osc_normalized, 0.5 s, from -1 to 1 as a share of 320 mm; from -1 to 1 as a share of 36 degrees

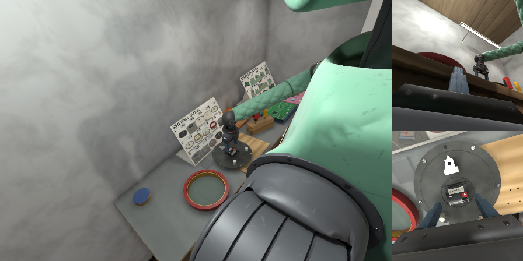R 570 -366 96, 0 -1 -100, -1 -100 1, 78. L 378 -93 -36, 46 -13 88, -27 -96 0, 0. Base. Camera 68 314 888, 61 -52 -60, -72 -67 -16

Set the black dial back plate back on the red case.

[0.000, -0.002, -0.100, 0.015, -0.013, 0.001, -0.43, 0.000, 0.000, 0.000, 0.000, 0.000, 0.000, 1.00, 0.000, 0.000, 0.000]
